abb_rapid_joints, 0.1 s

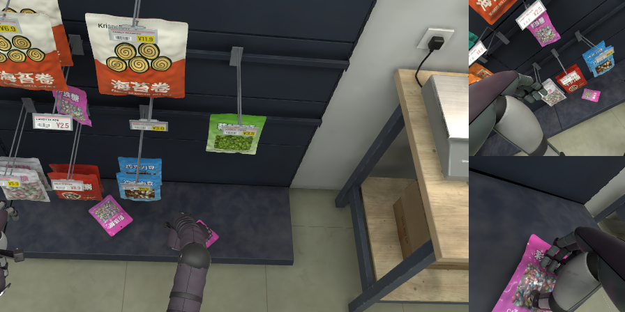R joints 6 72 -5 72 87 -34 -64, 674 -273 17, 1 1 -100, 70 -72 0, 38, tips 15 15 140, 22 68 141, 3 68 140, -13 68 136, -27 71 121. L joints -42 -13 17 81 -40 104 44, 320 173 860, 0 0 -100, -100 -9 0, 114, tips 15 24 137, 21 -109 141, 4 -109 140, -13 -110 136, -28 -111 118. Torso joints 19. Camera -78 -208 1960, 51 -11 -85, -1 -99 12
T_ROB_R: MoveAbsJ [6.3,72.1,-5.3,71.7,87.2,-33.5,-63.8], vmax, fine, tool0;
T_ROB_R: g_MoveTo 38.1;
T_ROB_R: Set_thumb [15.3,14.7,139.8];
T_ROB_R: Set_index [21.6,68.1,140.9];
T_ROB_R: Set_middle [3.5,67.6,140.1];
T_ROB_R: Set_ring [-12.7,68.4,136.1];
T_ROB_R: Set_little [-27.3,70.8,120.8];
T_ROB_L: MoveAbsJ [-42.0,-12.6,17.1,81.4,-40.5,104.0,44.5], vmax, fine, tool0;
T_ROB_L: g_MoveTo 114.2;
T_ROB_L: Set_thumb [15.0,24.4,137.4];
T_ROB_L: Set_index [21.0,-109.2,140.6];
T_ROB_L: Set_middle [4.0,-109.3,140.5];
T_ROB_L: Set_ring [-12.5,-110.0,135.9];
T_ROB_L: Set_little [-28.1,-111.1,118.1];
Set_torso [19.0];

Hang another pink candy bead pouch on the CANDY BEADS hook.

T_ROB_R: MoveAbsJ [7.8,74.3,-3.5,66.5,96.9,-43.5,-61.5], vmax, fine, tool0;
T_ROB_R: g_MoveTo 37.6;
T_ROB_R: Set_thumb [14.3,16.6,139.8];
T_ROB_R: Set_index [21.9,69.2,141.1];
T_ROB_R: Set_middle [3.3,69.1,140.6];
T_ROB_R: Set_ring [-12.8,68.5,136.2];
T_ROB_R: Set_little [-27.3,71.0,120.8];
T_ROB_L: MoveAbsJ [-42.0,-12.5,17.1,81.3,-40.5,104.0,44.4], vmax, fine, tool0;
